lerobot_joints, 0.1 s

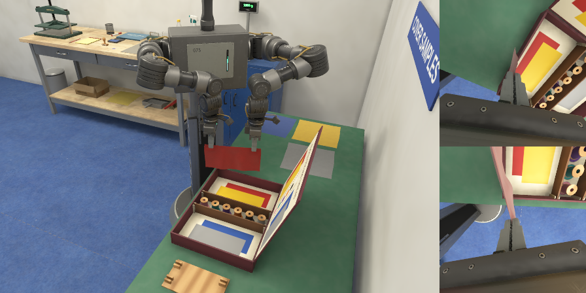R joints 98 5 -108 118 -71 -1 130, 392 -48 1002, 0 0 -100, 95 -32 0, 2. L joints 99 18 -111 114 -70 0 76, 452 131 1002, 0 0 -100, 95 -32 0, 2. Torso joints 837. Base. Camera 1513 -233 1752, -82 16 -56, 19 98 0
{"right_j1.pos": 97.9, "right_j2.pos": 4.7, "right_j3.pos": -108.3, "right_j4.pos": 117.8, "right_j5.pos": -70.6, "right_j6.pos": -0.9, "right_j7.pos": 130.2, "right_grip.pos": 2, "left_j1.pos": 98.5, "left_j2.pos": 18.3, "left_j3.pos": -110.8, "left_j4.pos": 114.1, "left_j5.pos": -70.1, "left_j6.pos": -0.1, "left_j7.pos": 75.7, "left_grip.pos": 2, "t1.pos": 837.1, "forward.pos": 0.0, "left.pos": 0.0, "turn_left.pos": 0.0}

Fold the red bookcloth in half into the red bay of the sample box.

{"right_j1.pos": 97.4, "right_j2.pos": 3.2, "right_j3.pos": -108.1, "right_j4.pos": 115.2, "right_j5.pos": -70.8, "right_j6.pos": -0.4, "right_j7.pos": 132.3, "right_grip.pos": 1, "left_j1.pos": 98.6, "left_j2.pos": 18.1, "left_j3.pos": -111.8, "left_j4.pos": 111.1, "left_j5.pos": -70.5, "left_j6.pos": 0.5, "left_j7.pos": 69.8, "left_grip.pos": 0, "t1.pos": 837.1, "forward.pos": 0.0, "left.pos": 0.0, "turn_left.pos": 0.0}
